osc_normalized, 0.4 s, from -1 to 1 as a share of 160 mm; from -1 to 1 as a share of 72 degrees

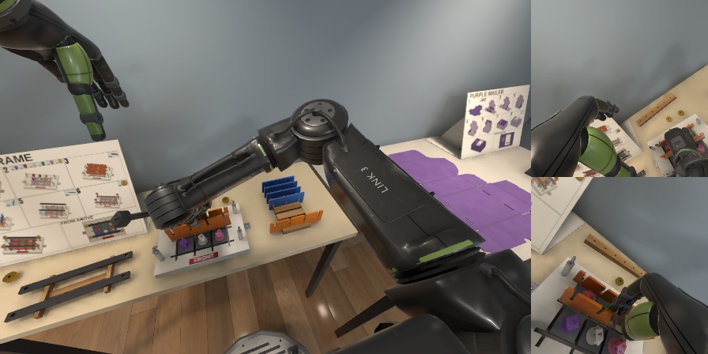R 457 76 91, 0 -6 -100, 100 -6 1, 0, tips 15 39 124, 24 54 126, 6 55 125, -10 43 56, -22 41 51. L 443 128 424, 0 0 -100, -100 0 0, 96, tips 15 12 123, 21 -106 124, 4 -106 125, -13 -107 122, -28 -104 102. Base. Camera 102 -23 549, 70 -22 -68, -29 -96 0

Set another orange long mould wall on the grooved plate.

[0.003, -0.005, -0.027, 0.000, 0.000, 0.000, 0.99, 0.000, 0.000, 0.000, 0.000, 0.000, 0.000, 0.000, 0.000, 0.000, 0.000, 0.000, 0.000, 0.000, 0.000, 0.000, 0.000, 0.000, 0.000, 0.000, 0.000, 0.000, -1.00, 0.000, 0.000, 0.000, 0.000, 0.000, 0.000, 0.000, 0.000, 0.000, 0.000, 0.000, 0.000, 0.000, 0.000, 0.000, 0.000, 0.000, 0.000]
